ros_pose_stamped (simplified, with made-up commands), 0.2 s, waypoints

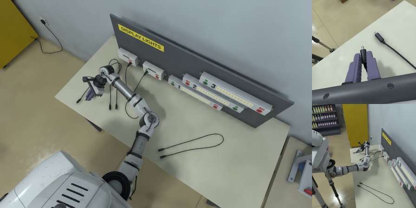R 479 514 66, -68 25 -69, 35 94 0, 12. Base. Camera 349 -134 1116, 31 26 -91, 63 -77 -1
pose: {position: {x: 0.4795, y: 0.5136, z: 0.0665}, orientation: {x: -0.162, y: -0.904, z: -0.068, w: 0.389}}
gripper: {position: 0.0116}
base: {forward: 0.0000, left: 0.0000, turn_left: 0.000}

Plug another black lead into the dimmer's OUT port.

pose: {position: {x: 0.5096, y: 0.4904, z: 0.0695}, orientation: {x: -0.295, y: -0.869, z: -0.122, w: 0.378}}
gripper: {position: 0.0000}
base: {forward: 0.0002, left: 0.0001, turn_left: 0.000}
